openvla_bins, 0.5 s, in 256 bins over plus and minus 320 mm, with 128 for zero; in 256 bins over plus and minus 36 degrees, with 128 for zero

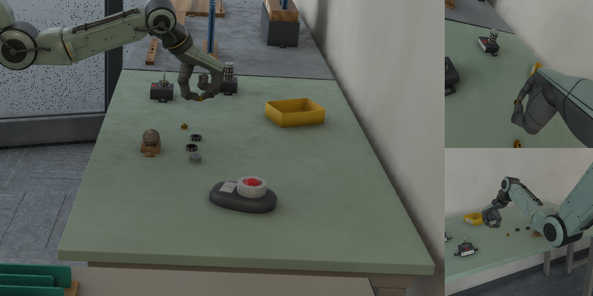R -56 -120 1892, -6 92 38, 90 -12 42, 0, tips 22 41 128, 25 67 130, 8 54 76, -13 51 68. Camera 1416, 6 -92 -38

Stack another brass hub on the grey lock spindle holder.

102 95 160 133 63 102 0 128 128 128 128 128 128 128 128 128 128 128 128
